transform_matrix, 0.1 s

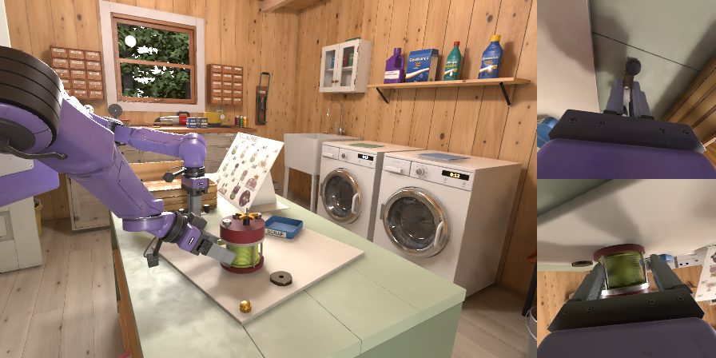R 492 203 51, 66 49 -56, -60 80 0, 79. L 348 443 50, 0 0 -100, -67 74 0, 16. Base. Camera 651 -466 394, -7 97 -23, 100 8 4
right matrix: -0.451 -0.598 0.663 0.492 -0.337 0.802 0.494 0.203 -0.827 -0.001 -0.563 0.051; gripper: 0.079
left matrix: -0.740 -0.673 0.005 0.348 -0.673 0.740 0.002 0.443 -0.005 -0.002 -1.000 0.050; gripper: 0.016
base: 0.000 0.000 0.000

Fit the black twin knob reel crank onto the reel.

right matrix: -0.451 -0.597 0.663 0.492 -0.336 0.802 0.493 0.203 -0.827 -0.001 -0.563 0.051; gripper: 0.070
left matrix: -0.578 -0.816 -0.006 0.377 -0.816 0.578 0.000 0.410 0.003 0.005 -1.000 0.105; gripper: 0.000
